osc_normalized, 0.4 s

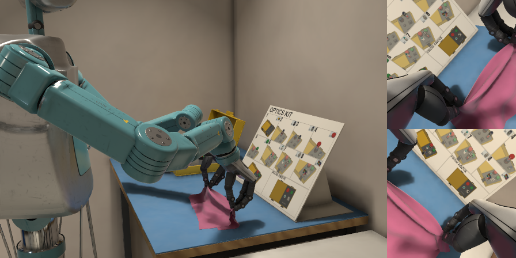R 532 -80 56, -22 -4 -97, 96 19 -23, 0, tips 17 41 123, 22 52 125, 4 45 124. L 502 105 57, -22 0 -98, -97 -3 22, 0, tips 12 -38 122, 24 -44 123, 4 -52 124. Base. Camera 249 -1112 480, 16 97 -19, 98 -17 -3

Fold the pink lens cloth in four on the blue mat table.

[0.160, 0.025, -0.174, -0.034, 0.170, -0.001, 1.00, 0.001, -0.013, 0.010, -0.002, 0.018, 0.008, -0.002, 0.023, 0.013, 0.164, 0.027, -0.176, -0.005, 0.179, 0.003, 0.99, -0.005, 0.013, 0.011, 0.004, -0.015, 0.009, -0.003, -0.010, 0.007, 0.000, 0.000, 0.000]
